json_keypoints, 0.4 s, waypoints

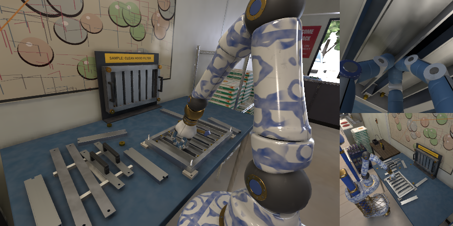R 420 -166 887, 28 -7 -96, -8 99 -9, 0, tips 0 -11 146, 4 3 146, -6 2 145. Base. Camera 77 333 1301, 59 -71 -39, -75 -66 7
{"arm": {"points": [386.4, -157.4, 1001.9, 421.2, -175.5, 888.0, 419.6, -155.6, 886.1], "thumb": [0.0, -10.5, 146.1], "index": [3.8, 3.2, 145.9], "middle": [-6.4, 2.2, 145.5]}, "base": [0.0, 0.0, 0.000]}

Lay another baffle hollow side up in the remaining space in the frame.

{"arm": {"points": [385.6, -156.5, 999.0, 421.2, -180.3, 885.9, 418.9, -150.1, 882.9], "thumb": [0.0, 4.8, 136.9], "index": [-15.4, -8.5, 129.9], "middle": [13.7, -8.0, 130.5]}, "base": [0.0, -0.1, 0.000]}
